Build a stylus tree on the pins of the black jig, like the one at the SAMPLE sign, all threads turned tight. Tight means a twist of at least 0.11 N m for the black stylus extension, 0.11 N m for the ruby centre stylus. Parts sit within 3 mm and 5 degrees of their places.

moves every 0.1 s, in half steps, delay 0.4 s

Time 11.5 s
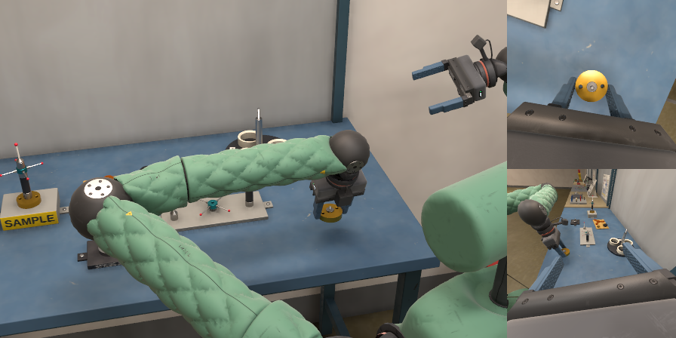C533 R592680609404528492484474595110e693770566 L533734568491594533596500526055e420686498

L395490484500508500500
L395490484500508500500
L395490486500508502500
L391490486500508502500
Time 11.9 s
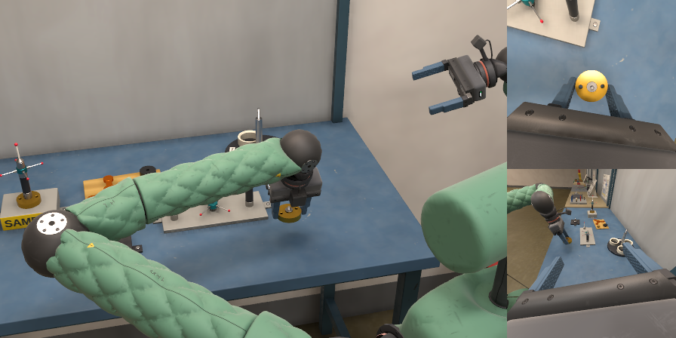C533 R592680609404528492484474595110e693770566 L509732565494594533598499521055e406689476

L395490486500508500500e475518417
L393492484500508500500e479514416
L395492486500508500500e484514425
L395492486500506502500e487516431
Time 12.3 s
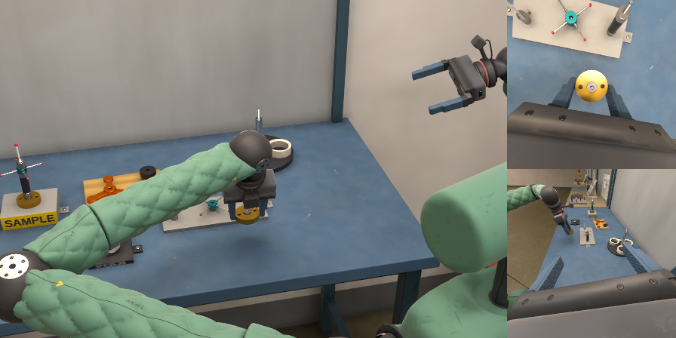C533 R592680609404528492484474595110e693770566 L486731562495594533599500514055e397694455

L395494486502508502500e491516437
L395496486502508500500e494516442
L395496486500508500500e495514446
L395498486500508500500e498510456
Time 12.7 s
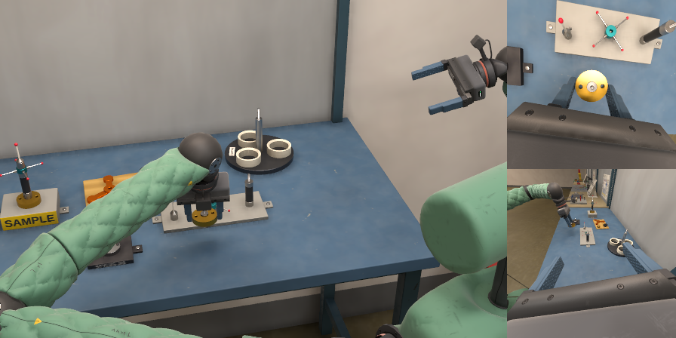C533 R592680609404528492484474595110e693770566 L462730559498594533600499508055e393696435

L399504485500506502500
L399506485500506502500
L410514488
L432528491500502500500
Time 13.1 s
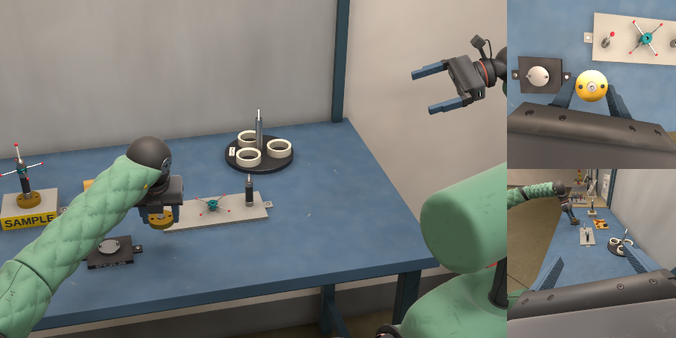C533 R592680609404528492484474595110e693770566 L438730556500594534600499502055e392699421

L459532493
L485524496
L500512498
hold
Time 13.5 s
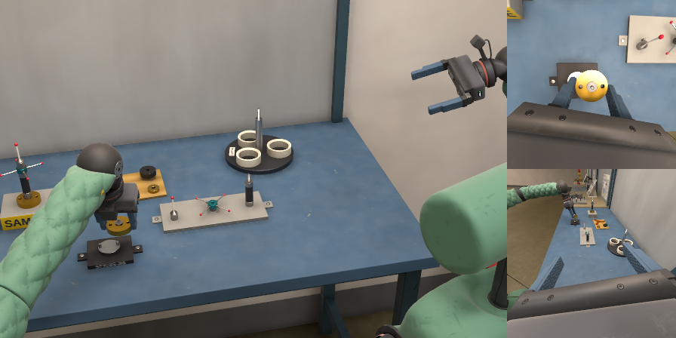C533 R592680609404528492484474595110e693770566 L417733554501594534600499498055e392702412

hold
hold
hold
hold
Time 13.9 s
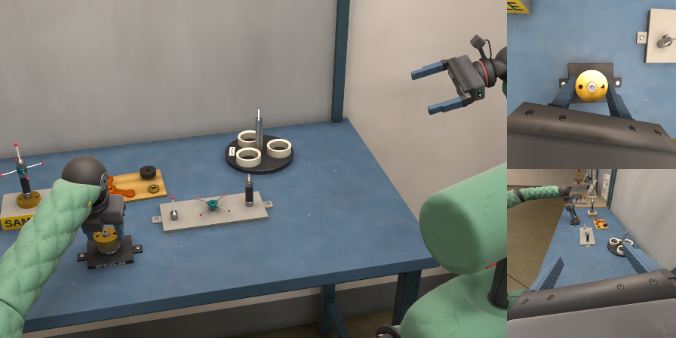C533 R592680609404528492484474595110e693770566 L414739553501594534600500498055e392703411

L504494499
hold
L504494499
L504496499
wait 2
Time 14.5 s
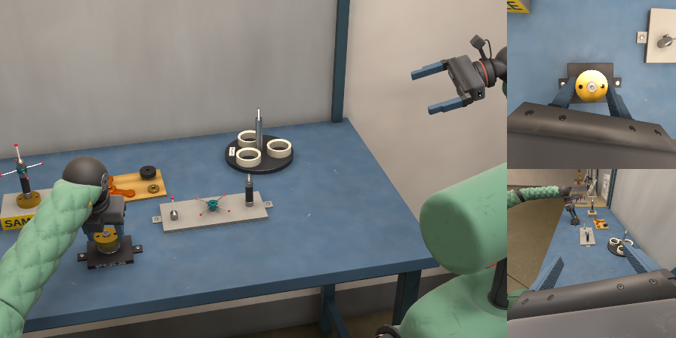C533 R592680609404528492484474595110e693770566 L414738553501594534600500498055e392703411

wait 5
L504498497
L503500496
L503502496
L504504497
L502506498
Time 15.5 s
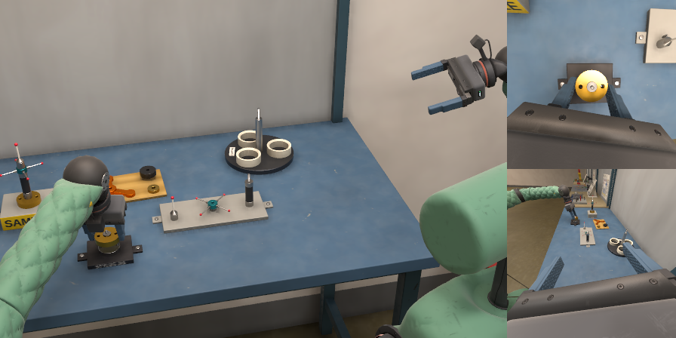C533 R592680609404528492484474595110e693770566 L414739553501594534600500498055e392703411

L502506500
L502504500
L502504498
L502504498
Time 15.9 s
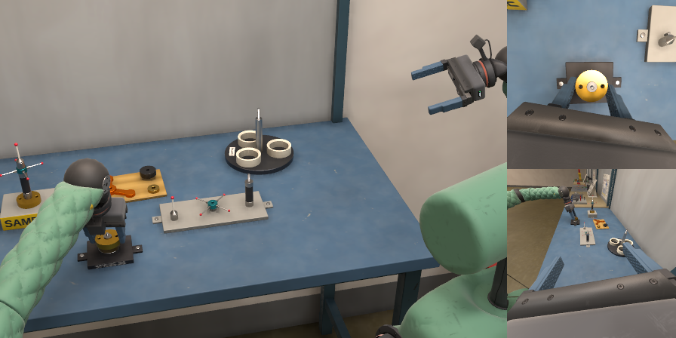C533 R592680609404528492484474595110e693770566 L414740553501594534600500498055e392704411

L504506499
L504504499
L502504498
L502506498
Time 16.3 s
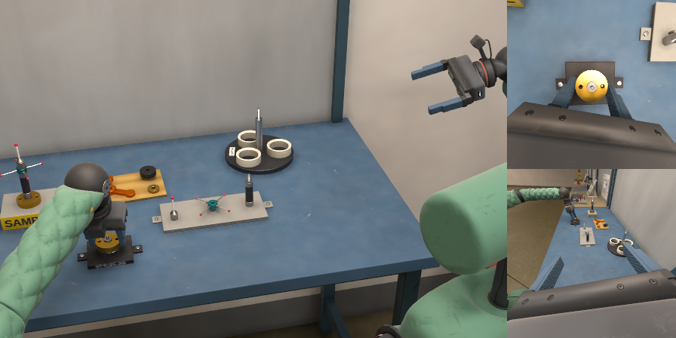C533 R592680609404528492484474595110e693770566 L414742553501594534600500498055e392704410

L502496500
hold
hold
hold
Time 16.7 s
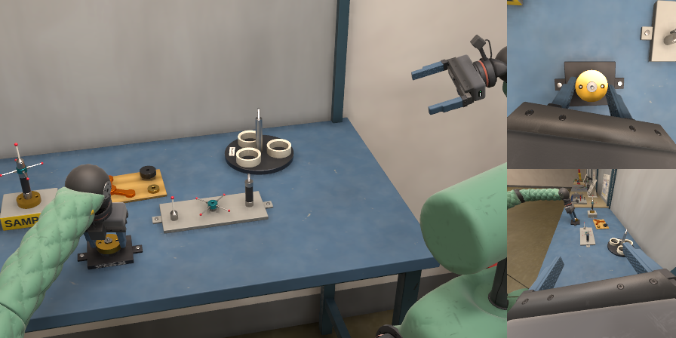C533 R592680609404528492484474595110e693770566 L414743553501594534600500498055e392704410

hold
hold
L502496498500500502515
hold
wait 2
